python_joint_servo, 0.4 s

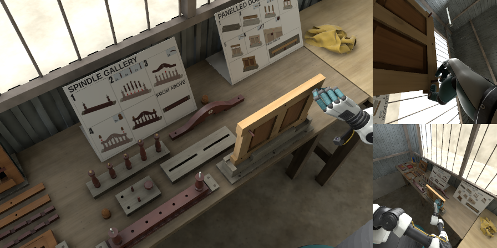R joints -47 59 97 -106 -74 90, 314 -478 257, 62 -75 22, 59 63 50, 13, tips 18 27 106, 17 67 108, 6 43 73, -10 42 63, -22 40 57. Torso joints 426. Base. Camera 587 286 1051, 11 -56 -82, -98 -19 0
arm.servo_j([-0.812, 1.024, 1.700, -1.858, -1.288, 1.573])
arm.gripper.move(0.013)
arm.move_thumb(0.018, 0.027, 0.106)
arm.move_index(0.017, 0.067, 0.108)
arm.move_middle(0.006, 0.043, 0.073)
arm.move_ring(-0.010, 0.042, 0.063)
arm.move_little(-0.022, 0.040, 0.057)
torso.move(0.426)
base.move(0.000, 0.000, 0.000)

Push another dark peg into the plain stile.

arm.servo_j([-0.834, 1.016, 1.723, -1.865, -1.301, 1.556])
arm.gripper.move(0.012)
arm.move_thumb(0.018, 0.028, 0.106)
arm.move_ring(-0.010, 0.041, 0.065)
arm.move_little(-0.022, 0.040, 0.058)
